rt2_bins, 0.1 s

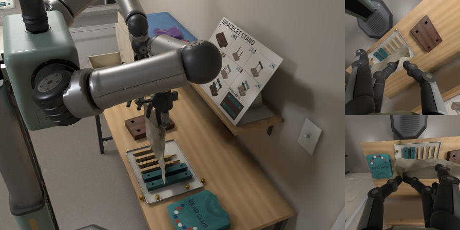R 395 -96 365, -2 -2 -100, -2 100 -2, 0, tips 0 -10 144, 23 77 145, 0 8 146, -23 77 145. L 395 123 363, 1 10 -99, 67 74 8, 0, tips 0 10 146, 23 -84 143, 0 -7 148, -23 -84 143. Base. Camera 58 -930 1113, 33 72 -61, 92 -39 3

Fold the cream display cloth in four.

0 128 128 128 128 128 128 255 128 128 128 128 128 128 128 128 128 128 128 128 128 128 128 128 128 128 255 128 128 128 128 128 128 128 128 128 128 128 128 128 128 128
